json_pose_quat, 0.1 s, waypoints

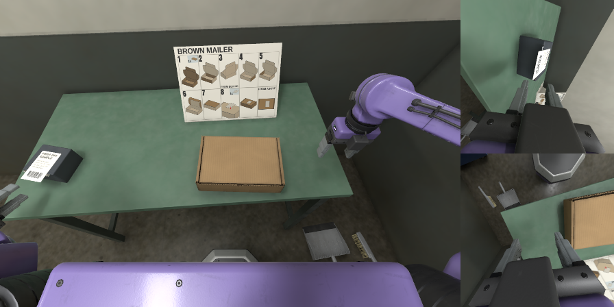R 420 -301 1032, 0 0 -100, 2 100 0, 70. L 334 665 927, 91 -22 -36, 36 -4 93, 36. Base. Head 0 58. Camera 118 1 1514, 52 0 -85, 0 -100 0
{"right": {"position": [0.420, -0.301, 1.032], "rotation": [0.002, -0.010, -1.000, -0.001], "gripper": 0.070}, "left": {"position": [0.334, 0.665, 0.927], "rotation": [0.452, 0.637, 0.523, 0.341], "gripper": 0.036}, "base": [0.000, 0.000, 0.000], "head": [0.000, 1.020]}

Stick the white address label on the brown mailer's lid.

{"right": {"rotation": [0.001, -0.014, -1.000, -0.003]}, "left": {"position": [0.350, 0.690, 0.924], "rotation": [0.440, 0.629, 0.526, 0.366]}}
